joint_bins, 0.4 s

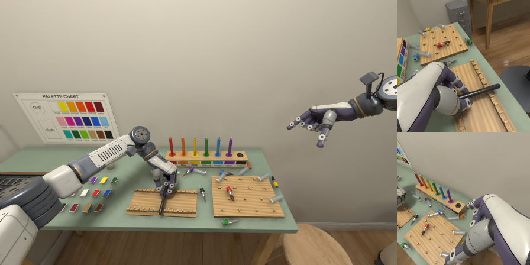R joints 90 65 -75 76 122 -73 7, 588 -330 260, -26 56 -79, 95 31 -9, 72, tips 15 -12 123, 15 106 124, 6 44 74, -10 40 66, -21 39 60. L joints 69 30 -72 65 115 -90 -51, 532 128 41, -45 2 -89, 3 100 0, 1, tips 15 -34 125, 16 -56 126, 6 -43 72, -10 -40 63, -21 -40 58. Torso joints 626. Base. Camera 139 1 558, 84 1 -55, 1 -100 0

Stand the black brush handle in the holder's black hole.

128 128 128 128 128 128 128 191 128 128 128 128 128 128 128 128 128 128 128 128 128 128 128 140 121 131 159 98 166 141 0 128 128 128 128 128 128 128 128 125 128 128 125 128 128 126 128 128 128 128
